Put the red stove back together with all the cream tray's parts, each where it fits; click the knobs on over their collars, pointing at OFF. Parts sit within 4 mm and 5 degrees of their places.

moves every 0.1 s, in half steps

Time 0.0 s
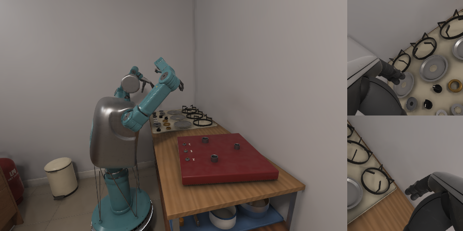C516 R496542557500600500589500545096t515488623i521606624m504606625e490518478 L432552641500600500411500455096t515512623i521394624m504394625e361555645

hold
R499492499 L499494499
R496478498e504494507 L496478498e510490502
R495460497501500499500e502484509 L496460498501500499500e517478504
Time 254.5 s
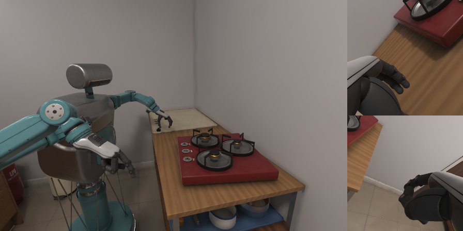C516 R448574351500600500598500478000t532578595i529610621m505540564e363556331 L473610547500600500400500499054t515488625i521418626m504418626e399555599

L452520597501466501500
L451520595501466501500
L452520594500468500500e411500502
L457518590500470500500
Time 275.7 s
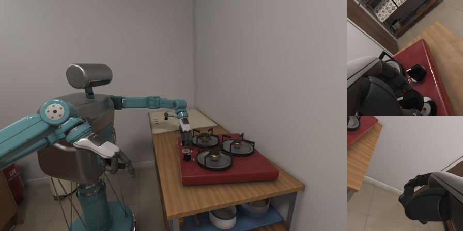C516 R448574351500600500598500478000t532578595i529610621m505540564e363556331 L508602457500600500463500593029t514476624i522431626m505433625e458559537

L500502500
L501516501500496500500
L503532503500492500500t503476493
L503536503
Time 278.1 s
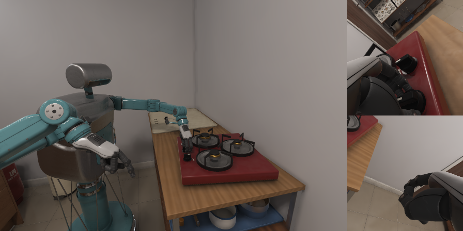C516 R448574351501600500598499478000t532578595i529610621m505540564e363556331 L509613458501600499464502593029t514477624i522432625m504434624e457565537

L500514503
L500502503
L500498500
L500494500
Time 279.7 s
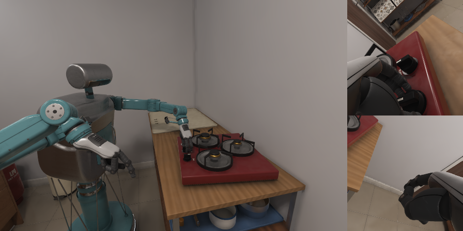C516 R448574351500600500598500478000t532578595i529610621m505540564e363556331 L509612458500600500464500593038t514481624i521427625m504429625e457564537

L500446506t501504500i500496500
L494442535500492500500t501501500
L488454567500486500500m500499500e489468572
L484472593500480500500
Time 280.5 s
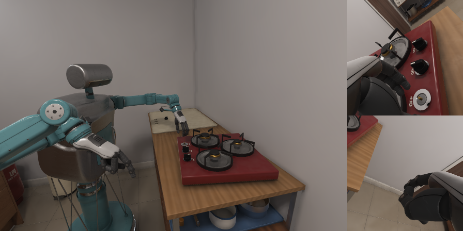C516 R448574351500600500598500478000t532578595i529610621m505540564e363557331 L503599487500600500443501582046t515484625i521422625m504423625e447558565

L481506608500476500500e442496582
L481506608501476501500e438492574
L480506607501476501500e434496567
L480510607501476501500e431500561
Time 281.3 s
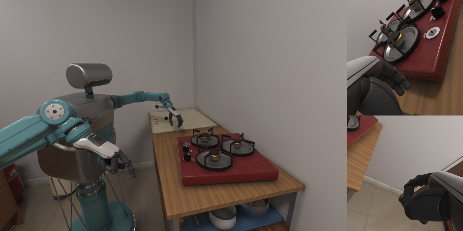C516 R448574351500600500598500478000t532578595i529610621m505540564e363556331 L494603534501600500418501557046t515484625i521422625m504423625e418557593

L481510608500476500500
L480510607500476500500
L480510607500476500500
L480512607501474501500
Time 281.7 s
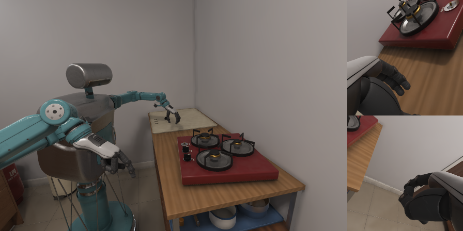C516 R448574351500600500598500478000t532578595i529610621m505540564e363556331 L489605557501600499409501541046t515484625i521422625m504423625e402556599

L483512607501474501500
L481512608500476500500
L481510608500476500500
L480512607500476500500
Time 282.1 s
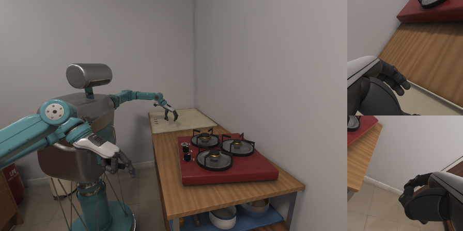C516 R448574351500600500598500478000t532578595i529610621m505540564e363556331 L485607580500600499403501523046t515484625i521422625m504423625e391554601

L481512605500476500500e469498504
L480514607501476501500e474502504
L481514608501476501500e480502502
L481512608500474500500e486500502
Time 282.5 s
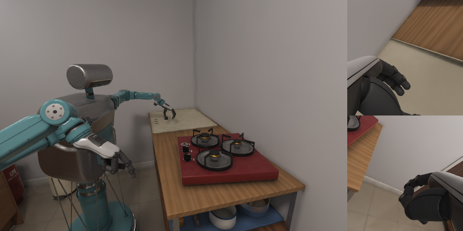C516 R448574351500600500598500478000t532578595i529610621m505540564e363557331 L481610603500600499400500505046t515484625i521422625m504423625e386554601

L480512607500474500500
L480514607501476499500
L480516607501476499500
L480514607501476501500
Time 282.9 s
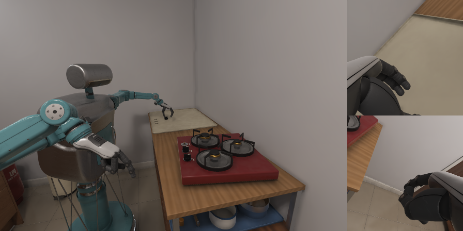C516 R448574351500600500598500478000t532578595i529610621m505540564e363557331 L476613626501600499401501487046t515484625i521422625m504423625e385554601

L481514605501476501500
L481516605503476500500
L482516600501476499500
L486512580500480500500
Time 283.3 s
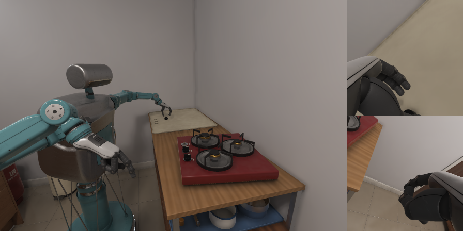C516 R448574351500600500598500478000t532578595i529610621m505540564e363557331 L472616649501600499405500469046t515484625i521422625m504423625e392556601

L490510558501486501500
L495506531
hold
hold
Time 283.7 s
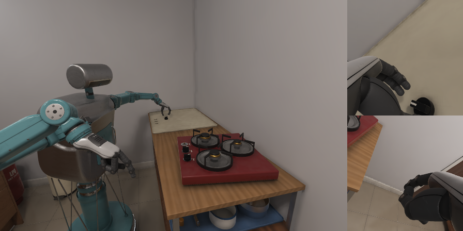C516 R448574351500600500597500478000t532578595i529610621m505540564e363557331 L470618656500600499407500464046t515484625i521422625m504423625e398557600

hold
L499516501
L497530500501498499500
L499534499
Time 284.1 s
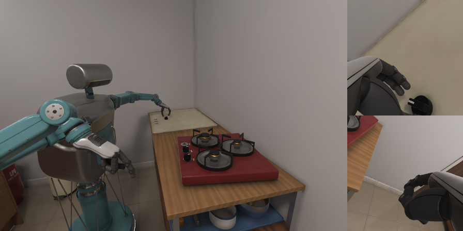C516 R448574351500600500598500478000t532578595i529610621m505540564e363556331 L470621656500600500407500463046t515484625i521422625m504423625e398558600

L500528500
L500526500
L500524500
L500514500
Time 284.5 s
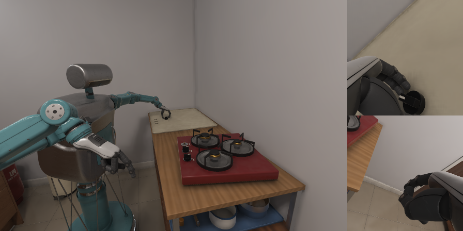C516 R448574351500600500598500478000t532578595i529610621m505540564e363556331 L470626656501600500407501463046t515484625i521422625m504423625e400560599

hold
hold
Lt500497500i500502500m500502500
Lt500494500i500504500m500504500
Li500504500m500504500
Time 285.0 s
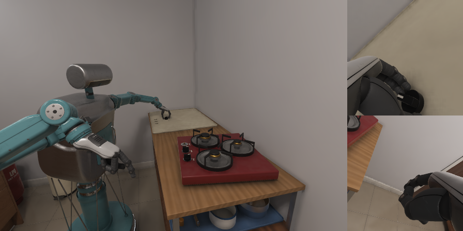C516 R448574351500600500598500478000t532578595i529610621m505540564e363556331 L470627656501600500407501463040t515481625i521425625m504426625e400560599

Lt500495500i500504500m500504500
Lt500495500i500504500m500504500
Li500504500m500504500
Lt500501500i500499500m500504500
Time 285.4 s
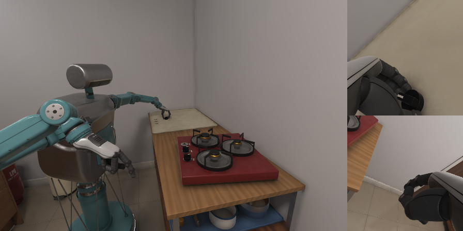C516 R448574351500600500598500478000t532578595i529610621m505540564e363556331 L470627656501600500407501463033t515478625i521428625m504430625e400560599

Lt500498499i500501500m499500500
Lt501486497i499508499m500503499
Lt502474493i499515497m500506498
L500496500i499515496
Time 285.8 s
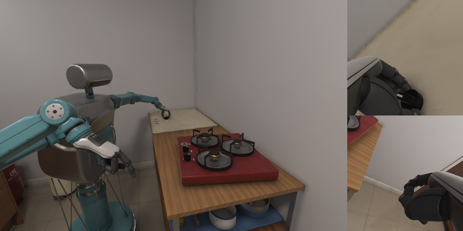C516 R448574351500600500598500478000t532578595i529610621m505540564e363556331 L470627656501600500407501463030t515475624i521428626m504430625e400560599

L502472493500502500500i500516495m500508497
L504448480500504500500t502477493i500517495m501509497
L508438452500508500500
L516442424500512500500t502475492
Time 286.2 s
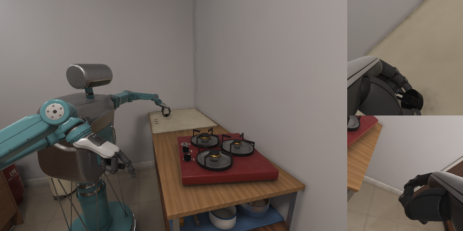C516 R448574351500600500597500478000t532578595i529610621m505540564e363556331 L471616649501600500406501467030t515475624i522429625m504431625e393556600

L519452408500514500500t503472490i498518495m500509497
Re499500499 L520462399500516500500t503469489i498520494m500510497e463494504
L521470395499516501500i498521494m500511497
L523476394499516501500
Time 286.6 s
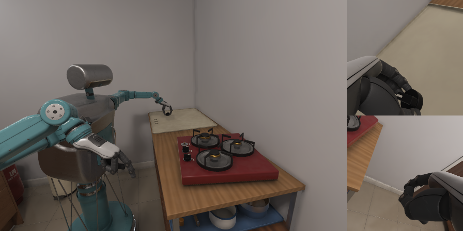C516 R448574351500600500598500478000t532578595i529610621m505540564e363556331 L476609628500600501402500478029t515475624i521429625m504431625e385554601

L523478394499518501500
L520480393497518500500
L522484392497518500500
L522488392499518501500
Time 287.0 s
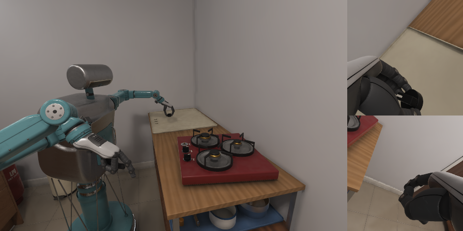C516 R448574351500600500597500478000t532578595i529610621m505540564e363556331 L481605605500600501400500491029t515475624i521429625m504431625e384553601

L523488394500518500500
L523488394500516500500
L522488392497516500500
L522490392497518500500
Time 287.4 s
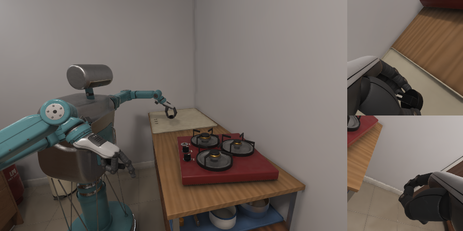C516 R448574351500600500598500478000t532578595i529610621m505540564e363556331 L486602582500600500400500503029t515475624i521429625m504431625e390554601

L522492392500518500500
L523494394500518500500e554506492
L523494394500518500500e559502488
L522494392500516500500e565500482
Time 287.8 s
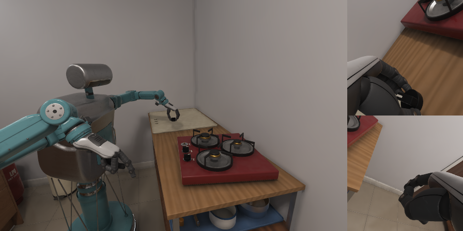C516 R448574351500600500597500478000t532578595i529610621m505540564e363556331 L491600559501600501401500516029t515475624i521429625m504431625e402555599

L522496392499516501500
L524496392497518500500
L522496392499518499500
L522498392500518500500
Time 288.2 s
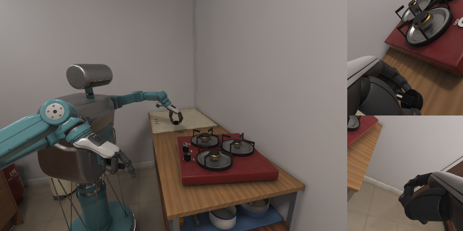C516 R448574351500600500597500478000t532578595i529610621m505540564e363556331 L496600535501600500404500529029t515475624i521429625m504431625e417556593

L522500392500516500500
L523502394500516500500
L522502392500518500500e570500443
L522502392499518499500
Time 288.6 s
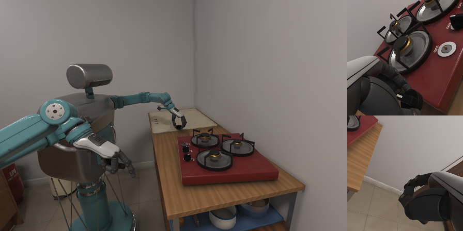C516 R448574351500600500597500478000t532578595i529610621m505540564e363556331 L501600512500600501409500541029t515475624i521429625m504431625e433557582

L522502392499516499500
L523506394500516500500
L521508395500518500500
L520508399499516499500e547502426
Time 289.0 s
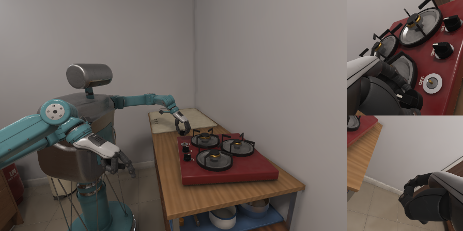C516 R448574351500600500597500478000t532578595i529610621m505540564e363556331 L506602489500600501415499552029t515475624i521429625m504431625e447559566

L516508419499512499500e535498437
L512506441499510499500
L506504471
L502502490
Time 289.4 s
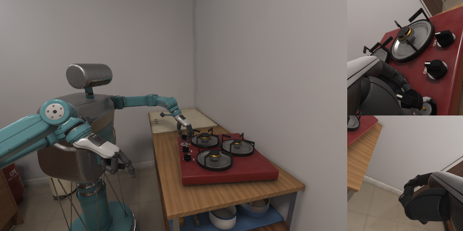C516 R448574351500600500598500478000t532578595i529610621m505540564e363556331 L508603479500600500418500557029t515475624i521429625m504431625e452559556

hold
hold
L497522503500502500500
L496544504
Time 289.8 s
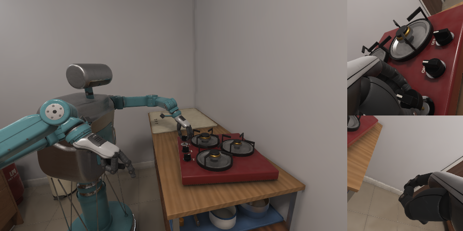C516 R448574351500600500598500478000t532578595i529610621m505540564e363556331 L508606479500600500418500557029t515475624i521429625m504431625e452560556

L496546504500502500500
L499532501
L500518500
L500506500
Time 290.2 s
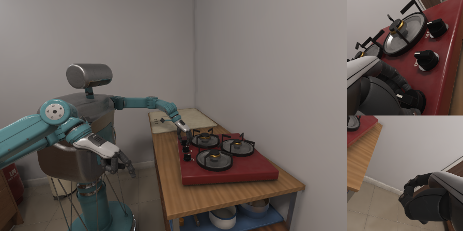C516 R448574351500600500597500478000t532578595i529610621m505540564e363556331 L508612479500600500418500558029t515475624i521429625m504431625e451564557

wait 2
L500502500
L500504500
L500506500
L500508500
L500512500t502469489m501511496
L500516500
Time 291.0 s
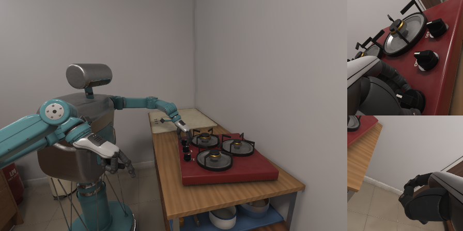C516 R448574351500600500598500478000t532578595i529610621m505540564e363556331 L508612479501600499418501558029t515475624i521430625m504432625e451564557

L500524500
L499530501
L500530503t504468488m501509497
L500526503503500503500
